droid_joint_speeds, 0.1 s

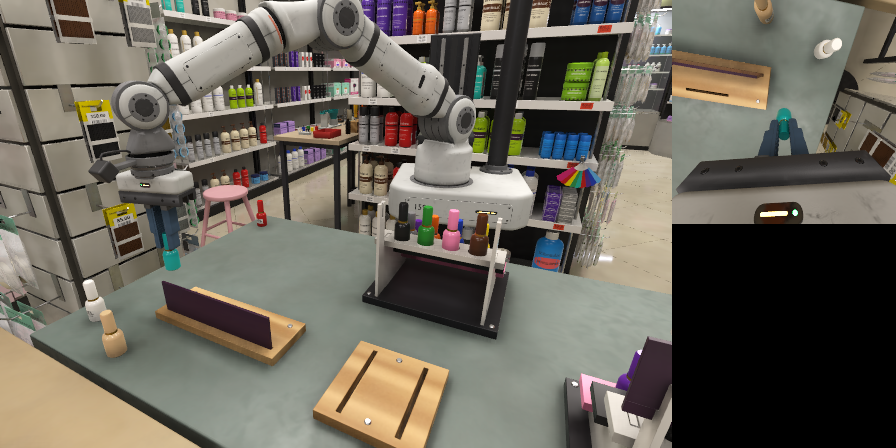R joints 39 55 62 0 63 -42, 601 -439 102, 0 0 -100, 6 -100 0, 14. Torso joints 487. Base. Camera 1072 13 366, -88 -27 -38, -29 96 -1

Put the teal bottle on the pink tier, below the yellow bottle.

[-0.15, -0.61, 1.01, 0.00, -0.43, 0.55, 1.00, 0.000, 0.000, 0.000, 0.00]
